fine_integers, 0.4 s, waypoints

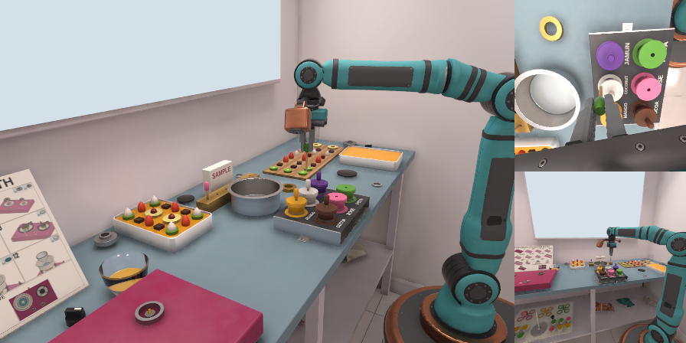R 496 324 213, 0 0 -100, -91 -42 0, 14. Base. Camera -202 1181 524, 69 -64 -33, -68 -73 -2
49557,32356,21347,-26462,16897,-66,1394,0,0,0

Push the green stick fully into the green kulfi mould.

39777,25024,20446,-26478,16922,-25,3,2,-16,-1
